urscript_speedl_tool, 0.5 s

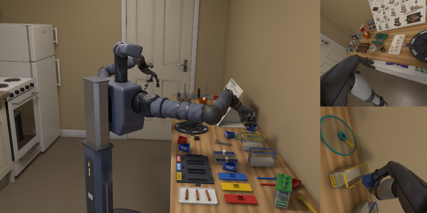R 516 592 1582, 27 88 -39, 87 -5 49, 0, tips 15 41 124, 24 54 125, 6 55 125, -10 42 56, -22 42 51. L -45 490 2056, 0 100 0, -72 0 -69, 96, tips 15 12 123, 23 -106 124, 6 -106 125, -10 -40 66, -21 -39 60. Base. Camera 744, 1 29 96, 100 -3 0

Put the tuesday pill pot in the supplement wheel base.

speedl(in_tool([0.249, -0.025, -0.133, -0.70, 0.09, -1.26]), a=5) # right
rq_move(255) # right
set_thumb([0.000, 0.000, 0.000]) # right
set_index([0.000, 0.000, 0.000]) # right
set_middle([0.000, 0.000, 0.000]) # right
set_ring([0.000, 0.000, 0.000]) # right
set_little([0.000, 0.000, 0.000]) # right
speedl(in_tool([0.000, 0.000, 0.000, 0.00, 0.00, 0.00]), a=5) # left
rq_move(0) # left
set_thumb([0.000, 0.000, 0.000]) # left
set_index([0.000, 0.000, 0.000]) # left
set_middle([0.000, 0.000, 0.000]) # left
set_ring([0.000, 0.000, 0.000]) # left
set_little([0.000, 0.000, 0.000]) # left
set_base([0.000, 0.000, 0.000])
